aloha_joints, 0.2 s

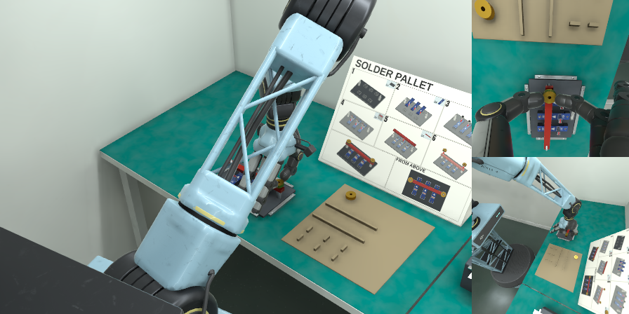R joints 16 49 37 103 -40 43 -124, 700 137 56, -4 1 -100, -97 22 4, 17, tips 0 -23 158, 30 118 163, 0 18 160, -30 118 163. Torso joints 496. Camera -319 -404 1022, 67 43 -61, 50 -86 -6
[0.271, 0.863, 0.649, 1.804, -0.703, 0.758, -2.159, 0.11, 0.000, -0.023, 0.158, 0.030, 0.118, 0.163, 0.000, 0.018, 0.160, -0.030, 0.118, 0.163, 0.496]

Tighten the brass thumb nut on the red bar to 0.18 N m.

[0.208, 0.827, 0.549, 1.806, -0.582, 0.708, -1.786, 0.02, 0.000, -0.017, 0.155, 0.030, 0.110, 0.169, 0.000, 0.011, 0.157, -0.030, 0.110, 0.169, 0.496]
